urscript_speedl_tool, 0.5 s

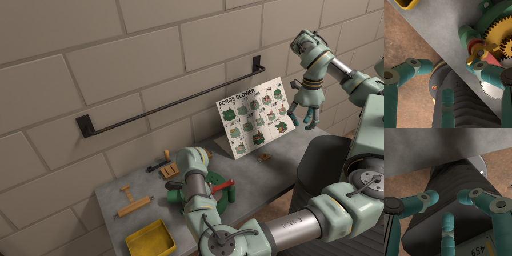R 353 557 735, 0 100 0, 97 0 -23, 29, tips 0 -23 146, 20 11 146, -20 11 146. L -50 740 525, 0 100 0, -35 0 94, 48, tips 0 35 148, 26 -15 146, -26 -16 147. Base. Camera 876, -6 59 81, 100 10 0

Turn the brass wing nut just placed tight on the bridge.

speedl(in_tool([-0.001, -0.001, 0.000, 0.00, 0.00, 0.00]), a=5) # right
rq_move(203) # right
set_thumb([0.000, 0.000, 0.000]) # right
set_index([0.000, 0.000, 0.000]) # right
set_middle([0.000, 0.000, 0.000]) # right
speedl(in_tool([0.018, 0.071, 0.002, 0.00, 0.00, 0.00]), a=5) # left
rq_move(176) # left
set_thumb([0.000, -0.005, -0.001]) # left
set_index([0.000, 0.000, 0.000]) # left
set_middle([0.000, 0.000, 0.000]) # left
set_base([0.000, 0.000, 0.002])
